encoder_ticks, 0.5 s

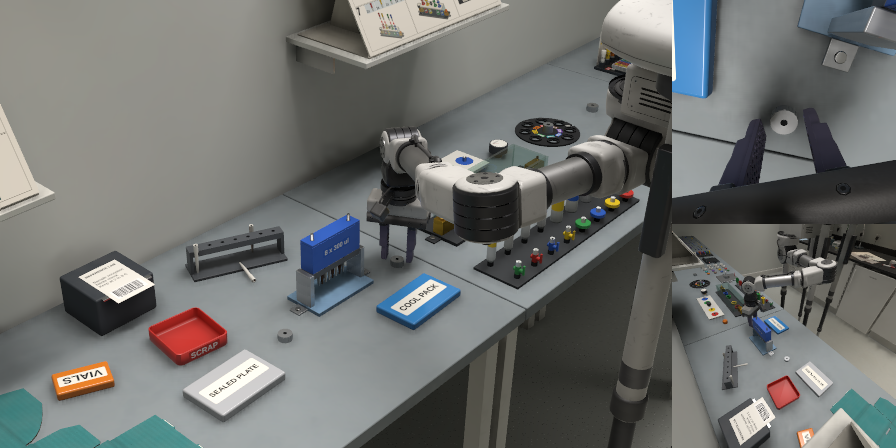R joints -87 94 100 123 -87 -79 -155, 602 177 25, 1 0 -100, 88 47 1, 36. Torso joints 669. Base. Camera -413 1424 1038, 59 -63 -51, -73 -68 0
1061,3115,3190,3449,1056,1149,290,36,669,0,0,2048

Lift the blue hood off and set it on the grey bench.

1032,3194,3044,3424,909,1065,455,52,669,0,0,2048
